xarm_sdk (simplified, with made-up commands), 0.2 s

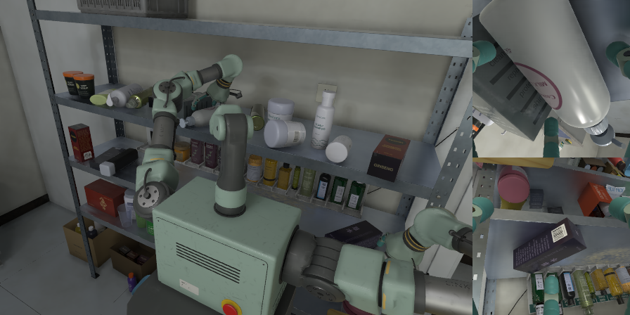R 329 -356 1146, 29 25 -92, 22 92 32, 118, tips 0 -67 147, 58 33 147, -58 34 147. L 586 400 1404, 15 51 -85, -24 -81 -53, 113, tips 0 64 146, 56 -32 146, -56 -32 146. Base. Camera -424 -222 1766, 81 39 -44, 45 -89 5
right.set_servo_cartesian([329.4, -356.1, 1145.6, 161.0, 12.4, 162.5])
right.set_gripper_position(708)
right.move_thumb(0.0, -67.1, 146.6)
right.move_index(58.2, 33.4, 146.6)
right.move_middle(-58.2, 33.9, 146.6)
left.set_servo_cartesian([586.3, 400.2, 1404.5, -148.0, -0.1, -16.4])
left.set_gripper_position(678)
left.move_thumb(0.0, 64.3, 146.5)
left.move_index(56.5, -32.5, 146.3)
left.move_middle(-55.9, -32.2, 146.2)
base.move(0.0, 0.0, 0.0)

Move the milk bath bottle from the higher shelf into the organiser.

right.set_servo_cartesian([329.3, -356.2, 1145.6, 161.0, 12.5, 162.5])
right.set_gripper_position(707)
right.move_thumb(0.0, -67.4, 146.6)
right.move_index(58.7, 33.7, 146.3)
right.move_middle(-58.9, 34.2, 146.1)
left.set_servo_cartesian([585.5, 403.1, 1401.7, -149.6, -1.6, -16.6])
left.move_thumb(0.0, 64.3, 146.9)
left.move_index(56.4, -32.5, 146.5)
left.move_middle(-56.2, -32.4, 146.3)
base.move(0.1, 0.1, 0.0)
